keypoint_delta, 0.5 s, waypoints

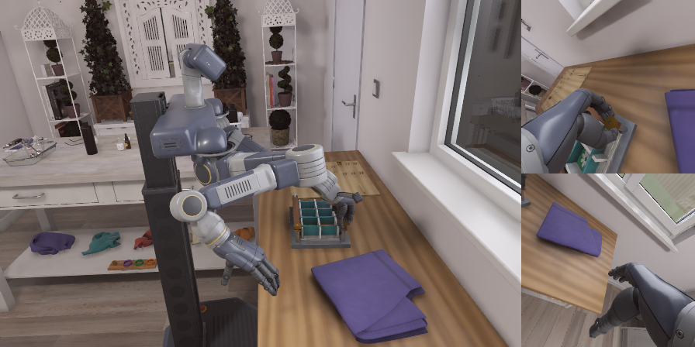R -56 553 649, 0 100 0, 99 0 -14, 96, tips 15 -12 123, 21 106 124, 4 106 125, -13 107 122, -28 104 102. L 255 661 1058, 3 100 3, -64 4 -77, 20, tips 16 -28 124, 23 -63 125, 6 -63 124, -10 -40 65, -22 -39 59. Base. Camera 755, -2 40 92, 100 5 0

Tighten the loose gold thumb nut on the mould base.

R500500500 L498500505506500526499501459t502467486i498516494m499514495r500500494l501499495 B500500500
